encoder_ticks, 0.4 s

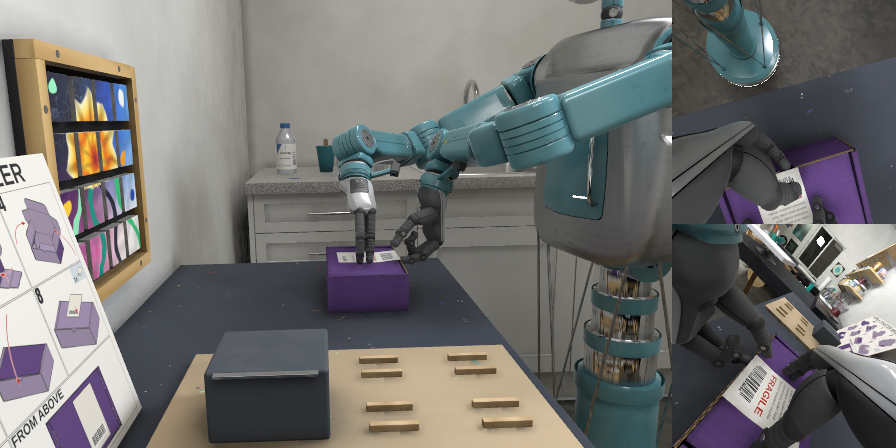R joints 66 15 -60 69 77 -66 -40, 550 -11 77, 1 2 -100, 18 98 2, 94, tips 15 -8 124, 21 101 126, 4 103 125. L joints 78 4 -96 93 45 -96 -70, 489 23 81, 85 32 -42, 41 11 91, 10, tips 15 -29 124, 15 -66 125, 6 -44 74. Torso joints 300. Base. Camera 782 998 322, -17 -97 -18, -98 18 -2
2801,2222,1365,2839,2929,1302,1596,94,15,-8,124,21,101,126,4,103,125,2941,2095,953,3112,2561,955,1257,10,15,-29,124,15,-66,125,6,-44,74,300,0,0,2048

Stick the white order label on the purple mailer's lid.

2801,2218,1360,2829,2927,1297,1595,94,16,-8,124,21,101,126,5,102,126,2950,2091,961,3103,2567,952,1248,10,15,-29,124,15,-63,125,6,-44,74,299,0,0,2048
